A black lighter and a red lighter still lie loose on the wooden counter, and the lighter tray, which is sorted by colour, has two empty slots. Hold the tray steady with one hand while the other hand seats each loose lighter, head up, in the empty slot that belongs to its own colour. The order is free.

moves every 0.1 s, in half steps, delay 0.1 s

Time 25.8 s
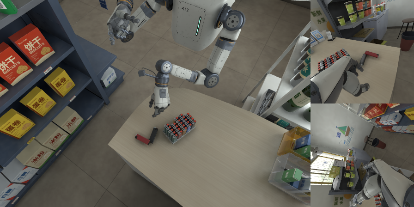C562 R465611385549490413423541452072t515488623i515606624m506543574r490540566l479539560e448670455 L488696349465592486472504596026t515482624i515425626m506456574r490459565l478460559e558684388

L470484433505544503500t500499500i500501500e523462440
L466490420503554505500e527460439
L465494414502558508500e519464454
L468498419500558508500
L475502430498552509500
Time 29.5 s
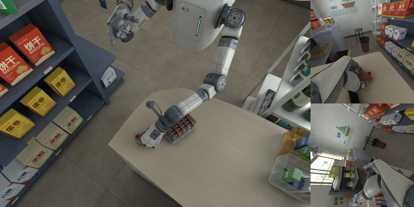C562 R465611385549490413423541452072t515488623i515606624m506543574r490540566l479539560e448670455 L475705317459589520550504587009t515470625i515436626m506456571r490460563l479460557e560669371

L500498500m500500497r500499498
L500496500t500494499l500499499
L500492500
L500488500
L500484500500502500500
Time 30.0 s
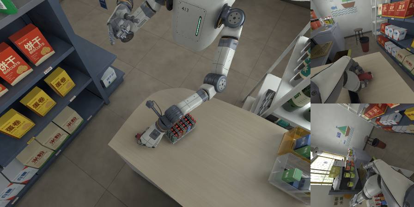C562 R465611385549490413423541452072t515488623i515606624m506543574r490540566l479539560e448670455 L475704317459589520550504587009t515470625i515436626m507456567r491459561l479460555e560669371

L504480507499506498500
L507478517497510495500
L516482537496522491500
L526486557494536487500
L537492577494550485500
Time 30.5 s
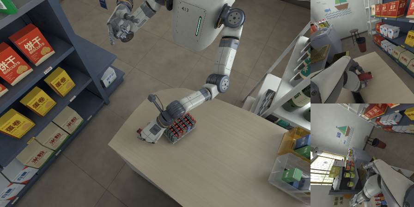C562 R465611385549490413423541452072t515488623i515606624m506543574r490540566l479539560e448670455 L478699323466591522560503580009t515470625i515436626m507456567r491459561l479459555e563669370

L545494593496558486500
L551496600502562491500t501493498i500507498
L554496604507564496500r499500499l500500499
L554498595511560503500t502492498i501508498m500500499r499499498
L549502582512550507500i501508498m500500498l500500498
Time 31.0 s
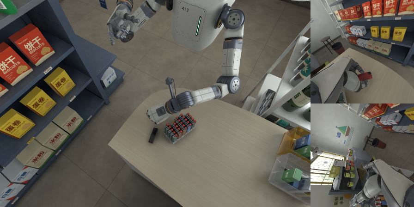C562 R465611385549490413423541452072t515488623i515606624m506543574r490540566l479539560e448670455 L493698351489593535594499533009t515470625i515436626m507456567r490459560l479459554e578672371

L538514566513538509500r500499498
L527524547513526509500t500491498m500499498
L515528525508516506500t500493498i501507498
L506528509505508503500t500495499i501505499m500500501
L501524504r500501501l500500501
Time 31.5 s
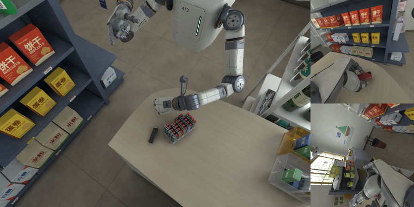C562 R465611385549490413423541452072t515488623i515606624m506543574r490540566l479539560e448670455 L499703362492589544599503512010t516471625i515436626m507455565r490458558l478459553e583676374

L501516502m500501502r500501502l500500502
L500510500m500500502
L499508498
hold
hold
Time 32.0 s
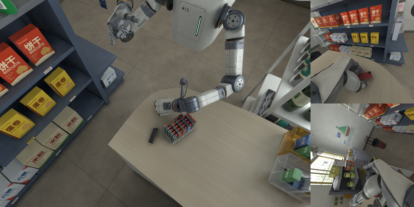C562 R465611385549490413423541452072t515488623i515606624m506543574r490540566l479539560e448670455 L499705362492589545599503512010t517471625i515436626m507456568r490459560l478459554e583677375

Lt498493498i500506498
Li500507498
Lt499494499i501505499m500500499
L501504502t500498500i501501500m500500499
L501500502t500501500i500499500m500500501
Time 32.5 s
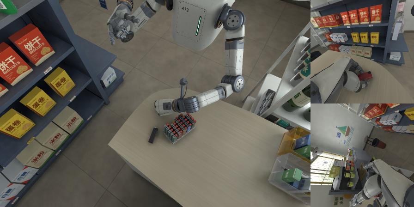C562 R465611385549490413423541452072t515488623i515606624m506543574r490540566l479539560e448670455 L499705362492589545599503512010t517471625i515436626m507456567r490459560l478459554e583677375

Lt500504500i500497500m500500501
Lt500506500i500495500
L500498500t499512500i500489500m500500502r500500502l500500502
L500496500t498512500i499492500m500501504
L498486499498500501500t498509499m499501505r500500502
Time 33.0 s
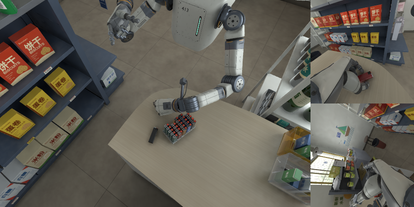C562 R465611385549490413423541452072t515488623i515606624m506543574r490540566l479539560e448670455 L499705362492589545599503512023t516479625i515427626m507456569r490459561l478460555e583677375

L493474496496500501500t499501500r500500502l500500502
L479464485488502503500t499498500m500500502r500500502
L463458470478508504500t500497500r500500502
L449462449466514503500i500501500r500500502
L444470430457518503500l501501501
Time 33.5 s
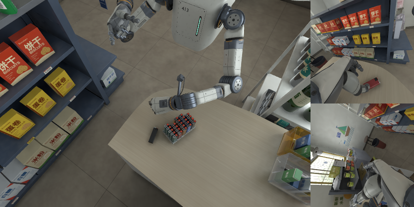C562 R465611385549490413423541452072t515488623i515606624m506543574r490540566l479539560e448670455 L494697357492594534600506507026t515482624i515425626m506457573r490459564l478460558e579673372

L451478418453520502500r500501501
L463482408451524501500r500501501
L481488406452526500500l500501501
L496492406454528500500
L507502417465524499500
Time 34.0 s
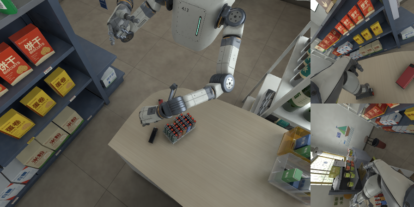C562 R465611385549490413423541452072t515488623i515606624m506543574r490540566l479539560e448670455 L485692329495599490598503480025t515481624i515425626m507457574r490460566l478461559e563659364

L514512434473520499500
L514524453481516499500
L514534467487510499500
L508530483494506500500
L503522495
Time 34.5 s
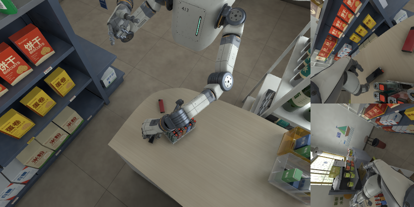C562 R465611385549490413423541452072t515488623i515606624m506543574r490540566l479539560e448670455 L488698317494597475595498468025t515481624i515425626m507457574r490460566l478461560e560656363

L500512500
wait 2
L500500500
L500502500t500496500i500504500
L499510498i501506499
L499520498i500503500
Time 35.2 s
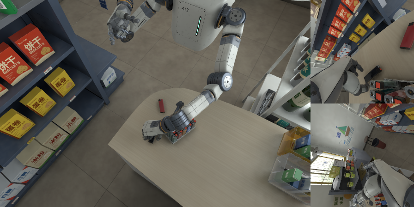C562 R465611385549490413423541452072t515488623i515606624m506543574r490540566l479539560e448670455 L488700317494597475594498467024t515481624i515426626m507457574r490460566l478461560e560657363

L498526499t500496499i501506499
L498526499t500501500i499500500
L497518497t499500500i500499500
L499510498t500501500
hold
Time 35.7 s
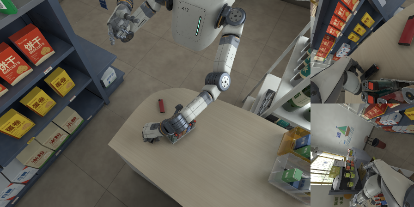C562 R465611385549490413423541452072t515488623i515606624m506543574r490540566l479539560e448670455 L488705316493597475594498467018t515477624i515431625m507457574r490460566l478461560e558658364

Li500497500m500500501
L500506500
hold
Lt500496500i500501501
L502504499499500498500
Li500502501
L502506499t500497500i500504500
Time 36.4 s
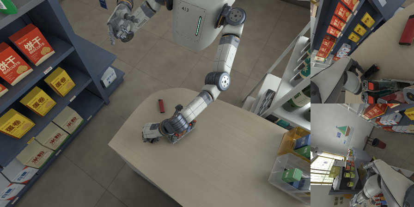C562 R465611385549490413423541452072t515488623i515606624m506543574r490540566l479539560e448670455 L487705316493597475594498467015t515475624i515432625m507457574r490460566l478461560e558658364

Lt500497500i500505500
Li500505500
Lt499497501i500506500
Li501507500
Lt500499500i501504499
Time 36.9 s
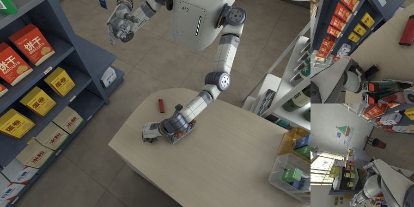C562 R465611385549490413423541452072t515488623i515606624m506543574r490540566l479539560e448670455 L487705316493597475594498467010t515471624i515435626m507457574r490460566l478461560e558658364

Lt501496498i501507497m500500498r500500498l501499498
Li501506498m500500497r500500497
Lt501493498i501508498m500500497l501500497
Lm500500497r500500497l500500498
Lm500500497l500500498
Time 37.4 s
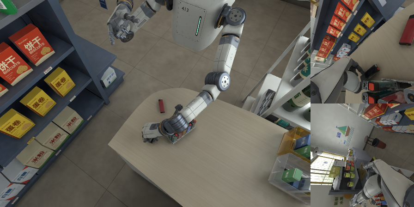C562 R465611385549490413423541452072t515488623i515606624m506543574r490540566l479539560e448670455 L487705316493596475594498467009t515471624i515437625m507457572r490460563l479461557e558658364

L504504499t501494499i501507499m500500497r500499498l500499498
hold
hold
hold
hold
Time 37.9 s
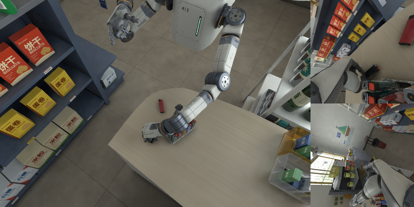C562 R465611385549490413423541452072t515488623i515606624m506543574r490540566l479539560e448670455 L487705316493597475594498467009t515471624i515437626m507457568r490459561l479460555e558658364

hold
L502502499
L502498499
L501494502
L496492507t500494499m500499499r500499499
L488492518
L480496528
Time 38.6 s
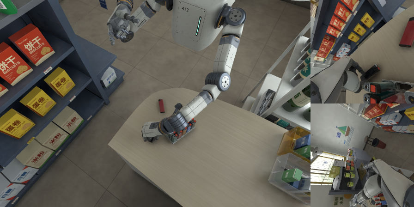C562 R465611385549490413423541452072t515488623i515606624m506543574r490540566l479539560e448670455 L487704317494597475594497467010t515471624i515437626m507456568r490459560l479460555e559658364

L473498540i501506499
L469500546
L470500543
L475502538
L482504525
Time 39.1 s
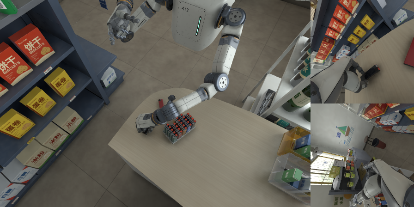C562 R465611385549490413423541452072t515488623i515606624m506543574r490540566l479539560e448670455 L479704328494597475594497467010t515471625i515437626m507456567r490458560l479460555e558661366

L489502513
hold
L499500502
hold
hold
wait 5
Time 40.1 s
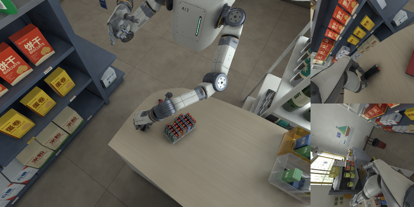C562 R465611385549490413423541452072t515488623i515606624m506543574r490540566l479539560e448670455 L477704330494597475594497467010t515471625i515437626m507456567r490458560l479460555e557662367

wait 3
R501500489497500505500t500505501i500495501 L500504500t501495499i501504499m500500501
R502500477493498512500t500512501i500489501 L500506500t500498500i500502500m500500501
R504508462487498522500t500513501i500486501 L500506500t500501500i500499500m500500499
R507518455482498532500t500513500i500487500 Lt500503500i500497500m500500499
R512528451478498543500t500512500i500487500 Lt500505500i500495500
R514534453476498550500t500513500i500487500 L501496502t500516499i500482498m500501503r500500502l500500502
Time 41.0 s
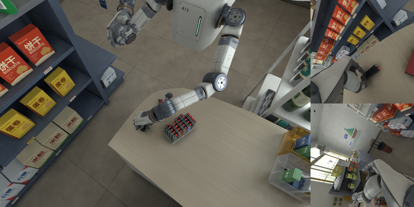C562 R467613378552490415418524447050t515502624i515590625m506543574r490540566l479539560e452675456 L477705330494597475594497467012t515473625i516436627m507456567r490458560l479460555e557663367

R518536458477498554500t500513500i500489500 L501484502500498500500t500525500i500468497m500502504r500502503
R522534465477498556500t500508500i500493500r500500499l500500499e510518537 L502470501502494501500t500531499i500465497m499500505r500501504e510490489
R523534471477496556500t500501500r500500499 L505452505505484503500t500524499i500476498m499500504r500501503l500500502
R525534477477496556500t500502500r499500500 L511442510507474504500t500514498
R526534481480496557500t500507499i500491499m500500499r500500499 L516436512508464508500m500500502r500500502
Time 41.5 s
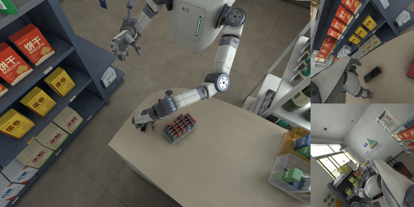C562 R473624366558501419424466445028t515516624i516575625m506543574r490540566l479539559e456681466 L478697332494597477597500475068t515509624i515395623m506457573r490460564l478460557e561661365

R528534482481494555500t501520496i502480496m501500497r500500497l500501498 L522440513511454510500l500500501
R529534484482492557500t500504500i500497500m501500500r501500500l500500501 L525444510514448513500
R530536488480490557500t500494501i499509501m500500502r500500501l500500501 L527450507512444515500l500501501
R530538490481490555500t499489502r500500502 L530456504510442516500l501501501
R530542490484490556500 L536460503511440518500
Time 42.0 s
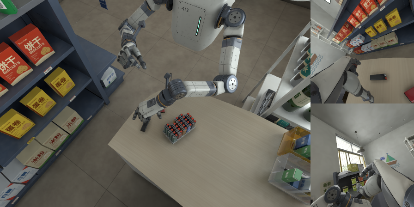C562 R481633363560515421453427451016t515525624i516568625m507543573r491540565l479539559e449674471 L484683334493598482598510515071t515512623i515394623m506457574r490460566l478460559e569664365

R531542494486488556500 L539466500511442518500
R531544494486486557500 L545468498509440520500
R530546496488484555500 L547472498508440521500
R530550496488484555500 L553478496506440521500
R529554499490482556500 L557482497506442523500
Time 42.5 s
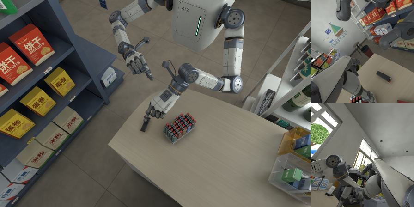C562 R489646361556534425504408461026t515519624i515575625m506543575r490540566l478539560e439660469 L495674335484597483572523565071t515512623i515394623m506457574r490460566l479461559e577669368

R529556499492480556500 L562488498506442523500
R525556502492480554500 L565494502506444523500
R526558504494480555500 L567500505507444525500
R524562504494478557500 L572508508505442528500
R520562505496476555500 L572518508506444530500
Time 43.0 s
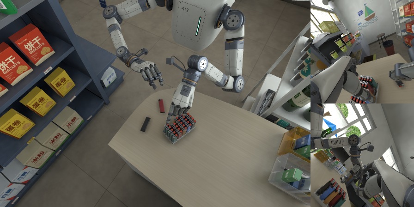C562 R497664362545556430561424477026t515519624i515575625m506543575r490540566l478539560e435646460 L513670335471592475516531594071t515512623i515394623m506457574r490460566l479461559e585678377

R516566506500476554500 L573530512508446531500
R517566508502474553500 L573540516509446533500
R513568509502474553500 L569558519510448537500e550538578
R509568510504474553500 L561576519510454539500
R505564511507474550500 L547588514512462538500
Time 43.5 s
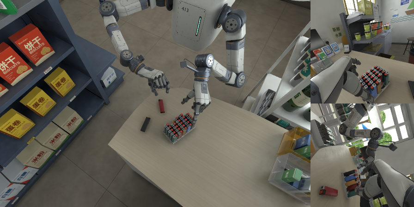C562 R499681365530572437591458496026t515519624i515575625m506543575r490540566l478539560e436637452 L530678338459584463465523591071t515512623i515394623m506457574r490460566l479461559e593686390

R503558512507478544500 L529590509511470534500
R501550510507482535500 L513582503507480527500e529508569
R500542508505486528500 L502568499505488519500
R500532506505490517500 L497546497503494512500
R499522504503494510500 L495530497503498505500
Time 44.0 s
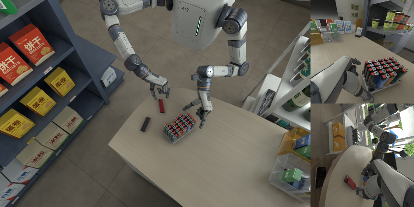C562 R499696368512583445599494513026t515519624i515575625m506543575r490540566l478539560e440627441 L536699340446573458441503580071t515512623i515394623m506457574r490460566l479461559e603691412

R501510502
L498502501500500500500
hold
R500500500
hold
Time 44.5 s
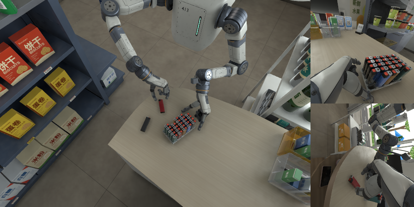C562 R499699368510584446599498516026t515519624i515575625m506543575r490540566l478539560e441627439 L536703340445572458440500580071t515512623i515394623m506457574r490460566l479461559e602691413

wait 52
R500514500t500503500i500499500 L495508497t500491501i500511502
R498526501t501508499i501494500m500500498r500500499l501500499 L488514495
R496532501t500503500i500499500m500500499r499500500l501500500 L489512497t500492501i500509501
R496530501t500507499i500494499m500500499r500500499l500500499 L493508498t500494500i500506500
R499524502t499498500i499500500m500500501r500500501l500500501 L496504499t500495500i500505500
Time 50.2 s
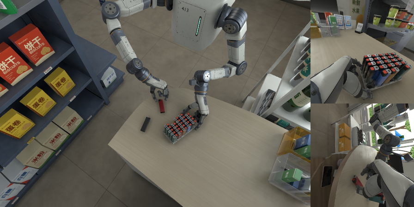C562 R498704368510584446599498516019t515524624i516572625m506543573r490540565l479539559e441630439 L534705339445572458440500580057t515503624i515405625m506457574r490460566l479461559e601692413

R500514500t500498500 Lt500495500i500506500
R500506500 Lt500498500i500503500
Rt501497501 Lt500493501i500508501m500500499r500500499l500500499
R498504501t501497501 Lt500487501i500513501m500500497r500500497l500500497
Rt502496501 Lt500484501i501517501
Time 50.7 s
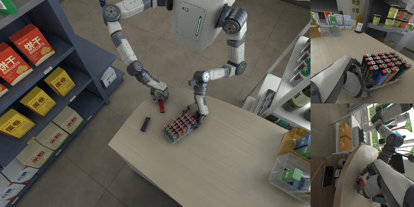C562 R498707369510583446599498516019t514524624i515572625m506543574r490540566l479539560e441632438 L533705339445572458440500580051t515499625i515408625m506457573r491460565l479461558e600692413

Rt502503501i500496500 Lm500500497r500500497l501500497
Rt501503500 Lm500500497r500500497l501499498
Rt501504500i500496500 Lm500500497l501499498
Rt501505500i500496500 Lm500500497r499500497l500500498
R500502500502500499500i500496500
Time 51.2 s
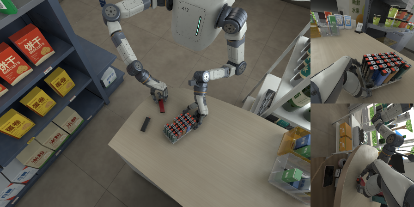C562 R498707369510583446599499516014t513527624i515568625m506543574r490540566l479539560e441632438 L533705339445572458440500580051t515498625i515409625m506456568r490460561l479460554e600692413

Rt502505500i500496500 Lm500500497r500500497l500500498
Rt502505500i500495500
Rt502506500i500497500 Lm500500497r500499498l500499498
Rt502504499i500496499r500500499l500500499
Rt502506498i501495498m500500497r500500497l500500497
Rt502508498i501492498 Lm500499499r500499499l500499499
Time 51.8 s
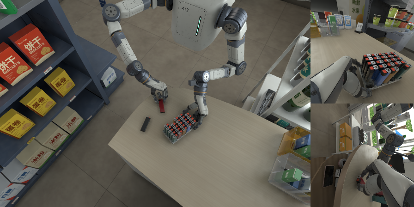C562 R498707369510584446599499516010t513529625i515565626m506543574r490540566l479539559e441632438 L533705339445572458440500580051t515498625i515409625m506456564r490459557l479459551e600692413

Ri501493499m500500497r500500497l501500497
Rm500500497r500500497l501501498
Lm500499499r499498499
hold
Rm500500498r500501499l500500499
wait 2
R500500500
R500496500
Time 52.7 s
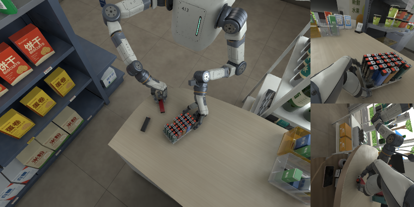C562 R498707369510584446599498516009t513529625i515563626m506544568r490541561l479540555e441632438 L533705339445572458440500580052t515498625i515409625m506455562r490457556l478458551e600692413

R500492500t502507499i501495499
R500488500
R500486500
R500486500i500494498
R500490500
